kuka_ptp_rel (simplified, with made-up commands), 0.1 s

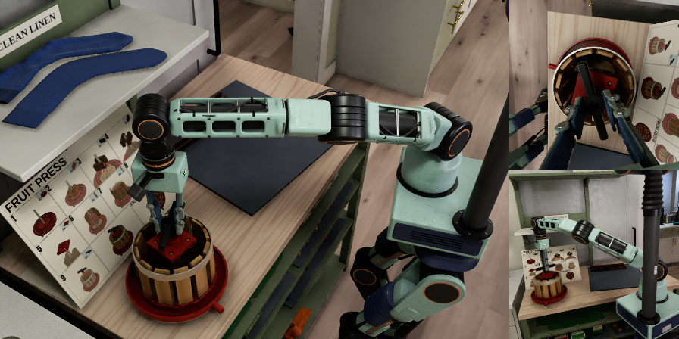R joints -55 59 -56 43 45 93 103, 554 385 214, 0 0 -100, 99 13 0, 31. Torso joints 386. Base. Camera 155 1094 1108, 21 -70 -68, -96 -28 0

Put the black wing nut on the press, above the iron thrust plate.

PTP_REL {A1 -0.45, A2 0.02, A3 -0.78, A4 0.56, A5 0.56, A6 -0.22, A7 8.07}
GRIP(0.0)
